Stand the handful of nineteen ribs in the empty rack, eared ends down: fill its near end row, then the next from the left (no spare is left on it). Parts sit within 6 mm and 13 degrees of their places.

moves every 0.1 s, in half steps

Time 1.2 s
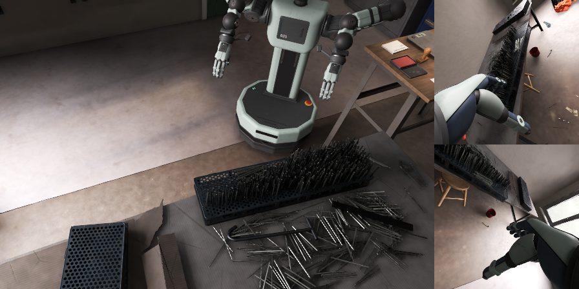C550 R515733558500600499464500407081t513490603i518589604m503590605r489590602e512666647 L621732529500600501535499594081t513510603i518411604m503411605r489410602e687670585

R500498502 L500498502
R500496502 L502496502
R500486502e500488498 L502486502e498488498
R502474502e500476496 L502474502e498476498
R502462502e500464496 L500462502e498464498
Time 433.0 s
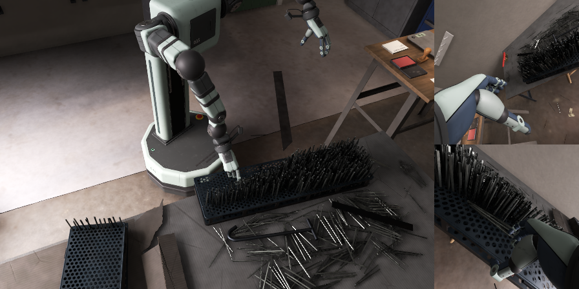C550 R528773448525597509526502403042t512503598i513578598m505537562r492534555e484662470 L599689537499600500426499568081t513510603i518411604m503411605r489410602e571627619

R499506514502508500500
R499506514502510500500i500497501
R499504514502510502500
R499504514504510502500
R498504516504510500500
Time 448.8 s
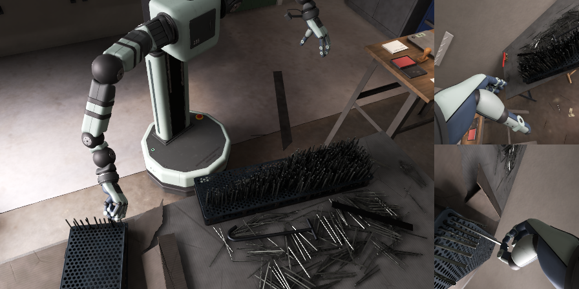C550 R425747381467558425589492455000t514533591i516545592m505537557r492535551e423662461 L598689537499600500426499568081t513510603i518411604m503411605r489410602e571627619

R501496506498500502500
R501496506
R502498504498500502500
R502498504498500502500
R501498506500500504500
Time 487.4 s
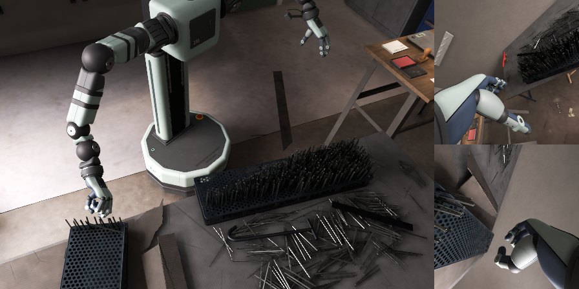C550 R415734377468558425589491455009t514524591i514554592m506537562r492534555e417655466 L598689537499600501426499568081t513510603i518411604m503411605r489410602e571627619

R476474478
R482480482
R487486489
R493490493
R494492497
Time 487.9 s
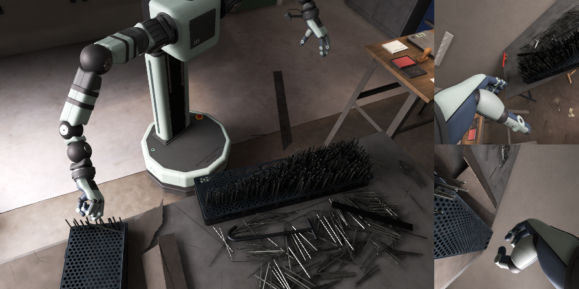C550 R411730373468558425589491455009t514524591i514554592m506537562r492534555e415656466 L598689537499600500426499568081t513510603i518411604m503411605r489410602e571627619

hold
R498496502
R500496502
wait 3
R501498506 B501499500
R501498510 B501497500
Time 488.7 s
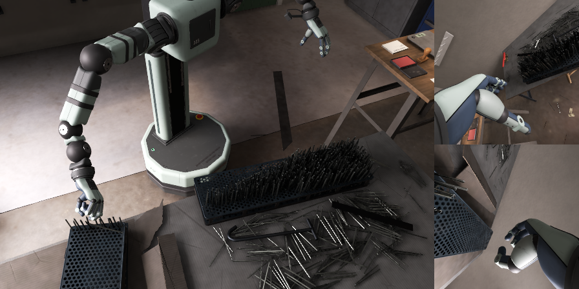C550 R411730373468558425589491455009t514524591i514554592m506537562r492534555e415656466 L598689536499600500426499568081t513510603i518411604m503411605r489410602e571627619

R503498512 B502495500
R503498514 B503493500
R504498518 B504492500
R506496521 B505491500
R506498525 B506490500
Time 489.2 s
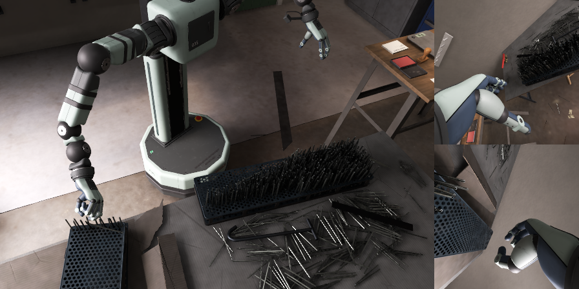C550 R411730373468558425589491455009t514524591i514554592m506537562r492534555e415654463 L597689532499600500426499568081t513510603i518411604m503411605r489410602e570627615

R507496527 B506489500
R507498529 B506488500
R507498531 B507486500
R507498533 B507485501
R509498533 B507485501
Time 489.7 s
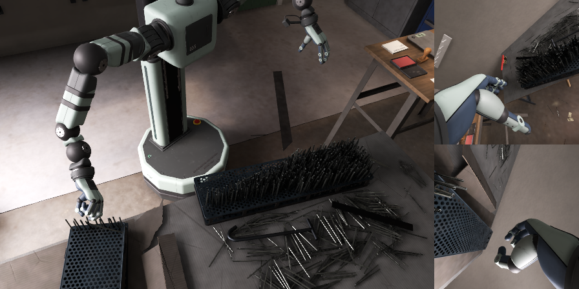C550 R411730372468558425589491455009t514524591i514554592m506537562r492534555e415649456 L595689525499600501426499568081t513510603i518411604m503411605r489410602e568627608

R507498533 B507486500
R509496535 B508485500
R509496535 B508485500
R509498533 B508485500
R507498533e499488506 B508485500
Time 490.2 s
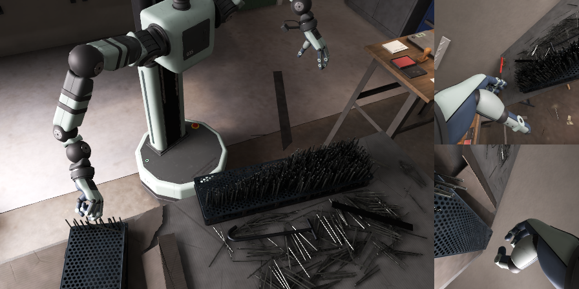C550 R411730372468558425589491455009t514524591i514554592m506537562r492534555e415645449 L593689516499600501426499568081t513510603i518411604m503411605r489410602e566627600

R507498533 B507485500
R507498531 B507486500
R507496529 B506488500
R507496527 B506489500
R507496527 B506489500
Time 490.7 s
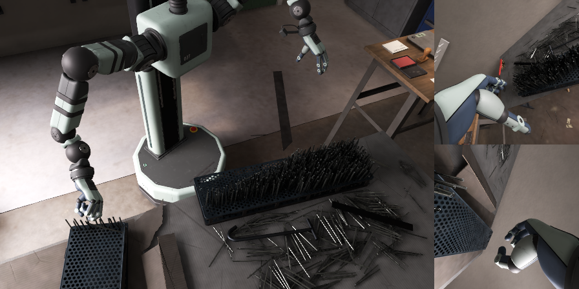C550 R411730372468558425589491455009t514524591i514554592m506537562r492534555e413643442 L591689509499600500426499568081t513510603i518411604m503411605r489410602e564627592

R506498523 B505490501
R504500518 B504492501
R502498516 B503493500
R503496514 B503495499
R501496510 B502496500
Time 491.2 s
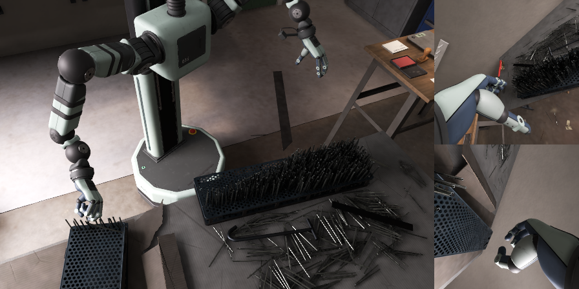C550 R410730372468558425589491455009t514524591i514554592m506537562r492534555e412642438 L589689505499600500426499568081t513510603i518411604m503411605r489410602e562627588

hold
R502498504
hold
hold
hold
hold
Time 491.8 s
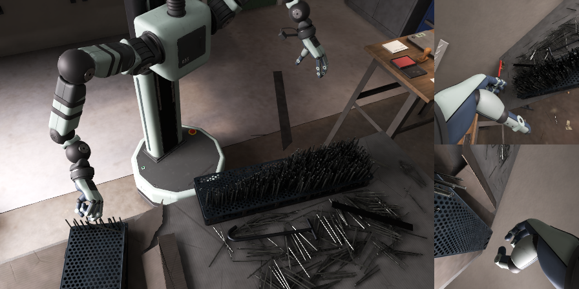C550 R411730372468558425589491455009t514524591i514554592m506537562r492534555e412642438 L589689505499600500426499568081t513510603i518411604m503411605r489410602e562627587

R500500504504504498500t500501499i500499499
R497500506508510497500t501503499i501497499r500500499
R497502506513516495500t500501500i500498500r500500501
R497504506517520496500t500501500i500499500r499500500
R497506506521524494500t500502499i500498499m500500498r500500498
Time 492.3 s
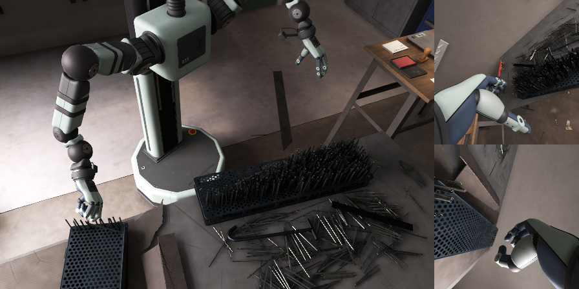C550 R410731373463565434583493445006t514526590i515552592m506537562r492534556e416638438 L589689505499600500426499568081t513510603i518411604m503411605r489410602e562627587

R497508508525526492500i500497499m500500497
R495508508525528492500t500501500i500499500m500500501r500500501
R495506508525528492500i500498500m500500501r500500501
R495506508525528492500i500501501r500500502
R495506508525528492500m500500501
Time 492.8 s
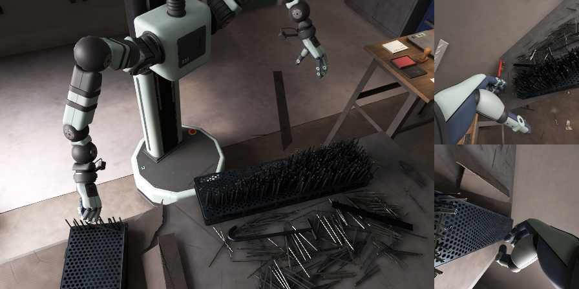C550 R409734375455580460568501426003t514527590i515550591m506537561r491534555e425633440 L589689505499600500426499568081t513510603i518411604m503411605r489410602e562627587

R495508508523528492500e518492502
R495508508523528492500e514496501
R493508507525528492500
R493508507525528492500
R495506506523528492500
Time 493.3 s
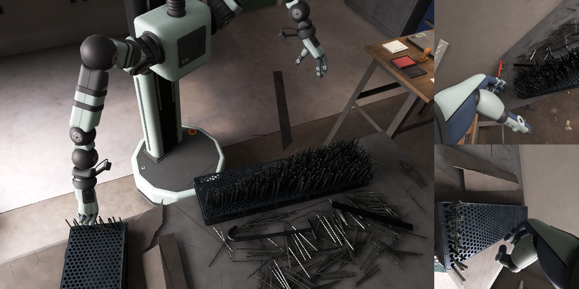C550 R408737377455589490547515413004t514527590i515551592m506537562r492534556e429632440 L589689505499600500426499568081t513510603i518411604m503411605r489410602e562627587

R495508506523528492500
R495508506525528492500
R493508507525528492500
R493508507523526492500
R493510507523526492500
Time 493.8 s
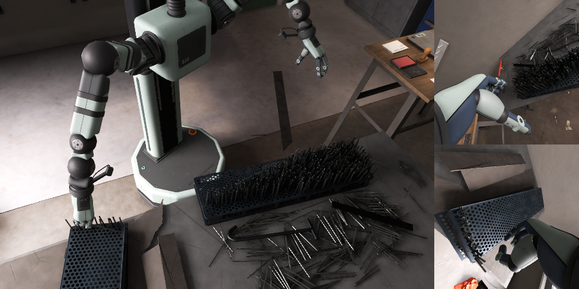C550 R406740379463591520526531409004t514527590i515551592m506537562r492534556e429636438 L589689505499600500426499568081t513510603i518411604m503411605r489410602e562627587

R495510506523528492500
R493510507525528492500
R495510508523524492500
R493510507519520494500
R495512508513516495500
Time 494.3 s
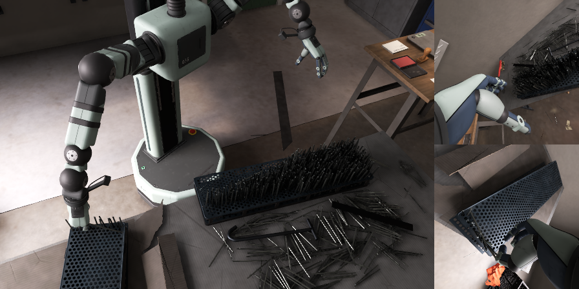C550 R405743381477586546509548413004t514527590i515551592m506537562r492534556e426642434 L589689505499600500426499568081t513510603i518411604m503411605r489410602e562627588

R497516510510512497500
R497522512508510497500
R497524510506508499500
R495526512506508499500
R497526512506506499500
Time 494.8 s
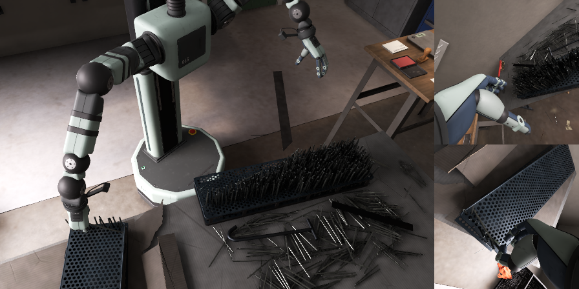C550 R405749384484583554502555416004t514527590i515551592m506537562r492534556e424648432 L589689505499600500426499568081t513510603i518411604m503411605r489410602e562627588

R497522510504504498500
R499514508502504498500
R499510506
R499506506500502500500
hold
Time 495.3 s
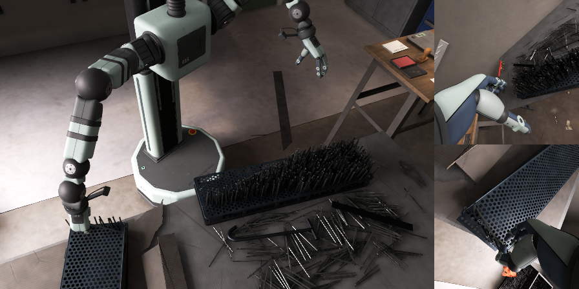C550 R404753385486581556500557418004t514527590i515551592m506537562r492534556e423651430 L589689505499600500426499568081t513510603i518411604m503411605r489410602e562627588

R500500504
hold
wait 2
R500504502
R500512502
R500516502
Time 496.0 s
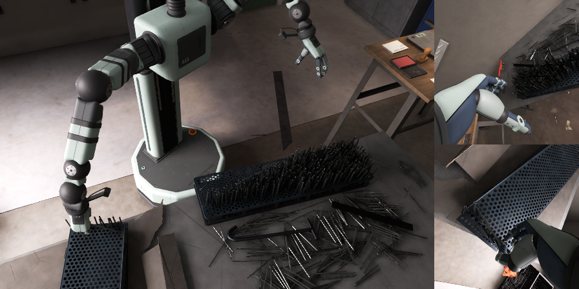C550 R404756385486581557500557418004t514527590i515551592m506537562r492534556e423652430 L589689505499600500426499568081t513510603i518411604m503411605r489410602e562627588

R500514500
R500512502
R500514504
R500514504500502498500
R498512504
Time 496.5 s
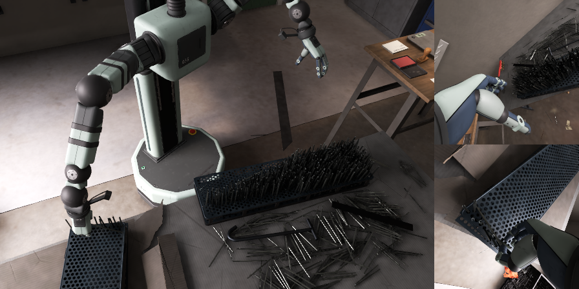C550 R404760385487581557499557418004t514527590i515551592m506537562r492534556e422655429 L589689505499600500426499568081t513510603i518411604m503411605r489410602e562627588

R498512504500500500500
R500512504
R500514504
R500514504
R498512504
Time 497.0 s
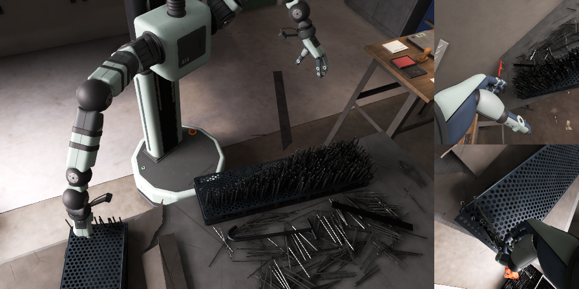C550 R404764386487581557500557418004t514527590i515551592m506537562r492534556e422658428 L589689505499600500426499568081t513510603i518411604m503411605r489410602e562627588

R498512504
R500510504
R500508504
R500504504
R500502502
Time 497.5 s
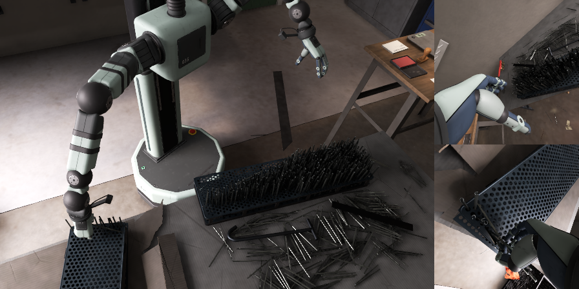C550 R404766386487581557500557418004t514527590i515551592m506537562r492534556e422661428 L589689505499600500426499568081t513510603i518411604m503411605r489410602e562627588

R500500502
hold
hold
hold
hold
